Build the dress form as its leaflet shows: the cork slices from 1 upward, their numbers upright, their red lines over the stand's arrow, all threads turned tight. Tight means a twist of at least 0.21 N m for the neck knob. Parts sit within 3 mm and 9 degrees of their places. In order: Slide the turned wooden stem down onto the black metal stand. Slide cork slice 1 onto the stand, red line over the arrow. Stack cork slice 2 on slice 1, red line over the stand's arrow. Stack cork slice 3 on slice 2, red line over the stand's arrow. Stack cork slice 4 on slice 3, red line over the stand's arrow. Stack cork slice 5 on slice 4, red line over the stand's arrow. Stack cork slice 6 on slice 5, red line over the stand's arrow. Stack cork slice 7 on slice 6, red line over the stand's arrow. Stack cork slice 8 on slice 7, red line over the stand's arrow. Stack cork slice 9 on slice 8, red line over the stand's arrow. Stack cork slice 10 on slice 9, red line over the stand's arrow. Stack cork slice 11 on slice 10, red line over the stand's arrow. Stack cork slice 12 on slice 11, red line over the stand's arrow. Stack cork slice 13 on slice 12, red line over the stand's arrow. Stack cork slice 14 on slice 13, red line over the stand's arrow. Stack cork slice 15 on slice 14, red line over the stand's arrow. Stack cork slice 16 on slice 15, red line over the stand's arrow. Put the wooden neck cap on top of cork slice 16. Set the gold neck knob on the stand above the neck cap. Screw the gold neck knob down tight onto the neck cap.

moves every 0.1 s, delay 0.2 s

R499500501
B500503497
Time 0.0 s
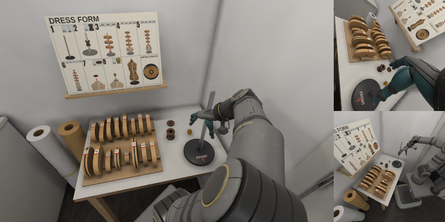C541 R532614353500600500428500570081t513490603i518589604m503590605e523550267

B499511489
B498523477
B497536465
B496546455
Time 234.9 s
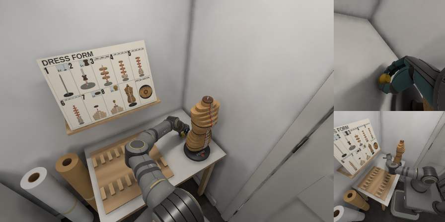C541 R525699417500600500579500562025t513516604i520552606m505555605e471627333

Rt502518496i499494497m500491497
Rt501514497m500494498
R500499500t501514497i499493498m499493498
R500495500
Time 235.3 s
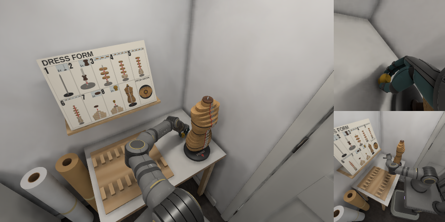C541 R525699417500600500579500562022t513518604i520552605m506553605e471627333

R500489501500499500500
R500477502500496500500
R499465504500492500500e494479500
R498449508500485500500t501515497i499493498m500493497e494466500
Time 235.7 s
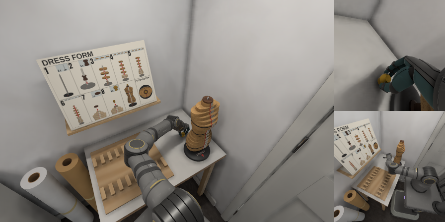C541 R525696417500600500578500563021t513518604i520552605m505552605e470624333

R498438511500479500500t501517496i498492497m500492496e497457502
R498431513500475500500t501519495i498491497m500491496e503451503
R498429513500473500500i498490497
R498429512500473500500
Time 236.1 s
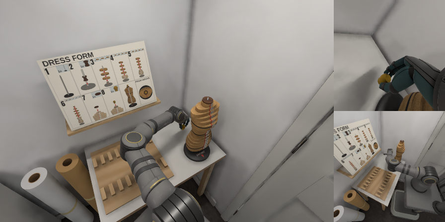C541 R524673421500600500558500582021t513518604i520552605m505552605e469611334

R500428510500473500500
R503430505500473500500e520459499
R507431499500472500500e522462498
R511434491500472500500
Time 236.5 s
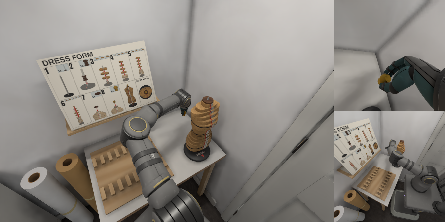C541 R524650424500600500531500595021t513518604i520552605m505552605e475593334

R515435485500472500500
R519437478500472500500
R522438473500471500500e533469492
R524439470500471500500e536474493
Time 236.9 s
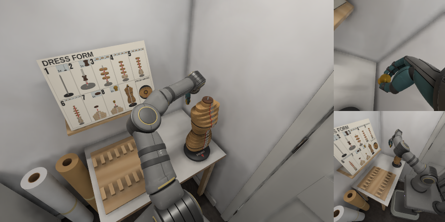C541 R529626420500600501496499600021t512518604i520552605m505552605e484579332

R525440468499471500500e540479494
R525440468499471501500e545483495
R524443467499472501500
R519462464499474501500
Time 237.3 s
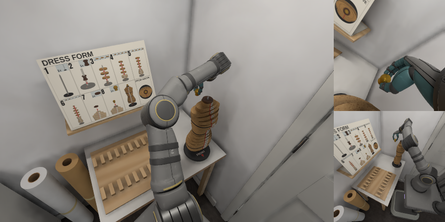C541 R538604409500600501461499592021t512518604i520552605m505552605e498570329

R512483463499478500500
R504497473499486500500
hold
hold
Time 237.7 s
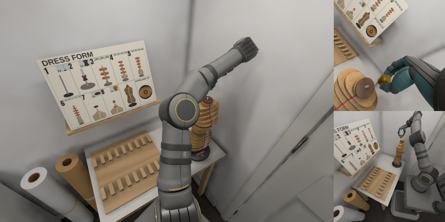C541 R543594396500600501437499577021t512518604i520552605m505552605e506566327

hold
hold
hold
R500500500
hold
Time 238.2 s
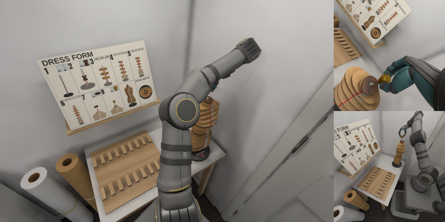C541 R543594396500600500436500577021t512518604i520552605m505552605e506566326

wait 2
R499500498
R499500495
R499500490
R498500487
R498502490
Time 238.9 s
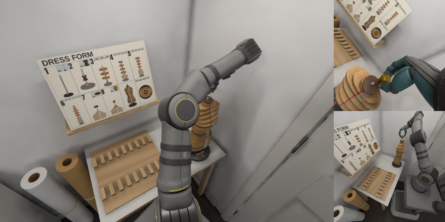C541 R543594394500600500436500577021t512518604i520552605m505552605e505566326

R499505495499500500500
R500507499
R500508500
R499507500
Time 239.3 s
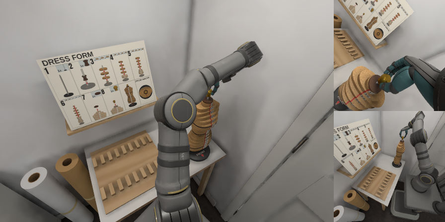C541 R543596391500600500436500577021t512518604i520552605m505552605e503564324

R499506500
R499505500
R499504500
hold
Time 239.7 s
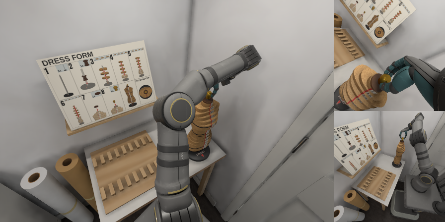C541 R543599391500600500436500577021t512518604i520552605m505552605e503564324

hold
R500500501500510500500e490500498
R500500501500522500500
R500500501500539500500t502518495i499492497e464496489
R501500501500550500500
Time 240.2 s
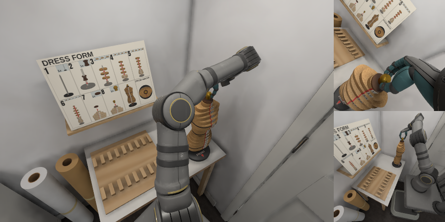C541 R543599391500600500441500581021t512518604i520552605m505552605e499564324

R501500501500557500500e447509491
R501500500500559499500
R501500500500560499500e450533506
R501500500500560499500
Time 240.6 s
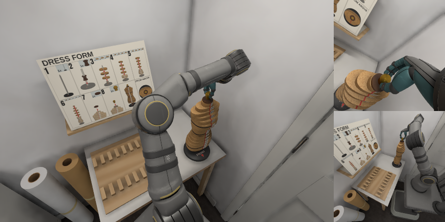C541 R544599391499600500499500600021t512518604i520552605m505552605e483566320

R501500500500560499500t502517496m499492497e470547518
R500500500500560500500
R500500499500560500500e496543525
R500500499500558500500
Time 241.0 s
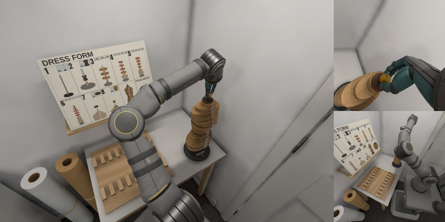C541 R544599391500600500567500574021t512519604i520552605m505552605e471581325

R500501499499550499500
R500501499499538500500t503512497i499494498m500493497
R500501500499524500500t501504499i500498499m500498499
Rt500499500i500501500m500501500
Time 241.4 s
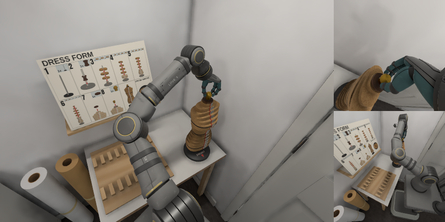C541 R544599391500600500600499510021t512519604i520552605m505553606e474591333

R499500501500496500500t500499500i500501500e499503500
R499500501500481500500t500498500i500502500m500502500
R499500501500465500500t500498500i500502500m500502500
R499500501500453500500t500496500i500504500m500504500e482480480
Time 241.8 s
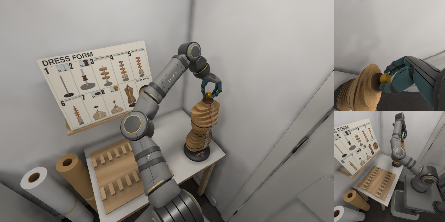C541 R544599391500600500600500504025t511517604i521554605m505554606e475591333

R499500501500446500500t500498500
R500499501500445500500t501501500i500504500m500504500
R499500501500444500500t501503500i500503500e511458478
R499500500500444500500
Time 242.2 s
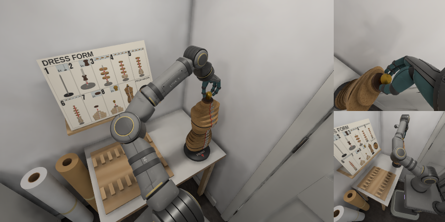C541 R544599391500600500581500559031t511514604i521558605m505558606e471581325

R499500500501444500500e532461486
R499499500501444500500m501500499
R499499501501444500500e547474497
R499499501500445500500t501503500i499497500m501496500
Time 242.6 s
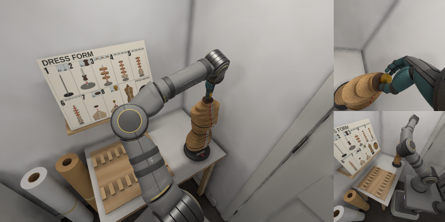C541 R544599391499600500524500597031t512517604i521560605m505560606e481567320

R499498500500454500500t501500500i499495500m500496500
R499498500500465500500i500495500m500495500
R499499500500480500500t499500500i500495500m500495500
R500500500500491500500i500495500m500495500
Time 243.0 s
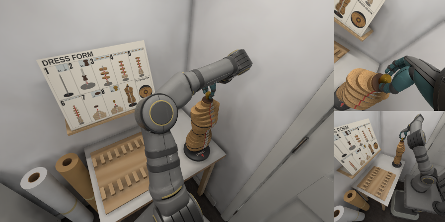C541 R543599391500600500461500592028t513516604i520557605m506557605e496562321

Ri500495500m500495500
Rm500499500
R500501500500500500500t500507499i499498499m500498499
Rt501514498i499495498m499495498
